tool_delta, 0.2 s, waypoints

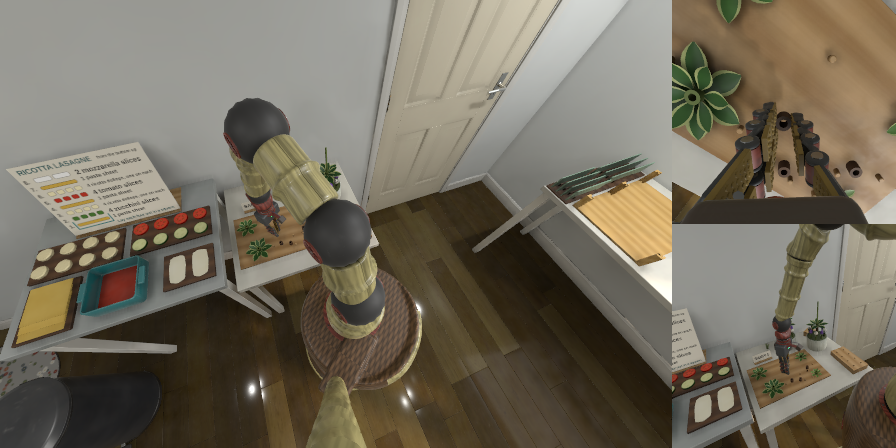R -273 900 499, -1 100 0, 51 0 86, 14. Base. Camera 959, 0 86 51, 100 0 0

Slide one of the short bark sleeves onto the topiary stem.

R495522463500499501496 B500500500
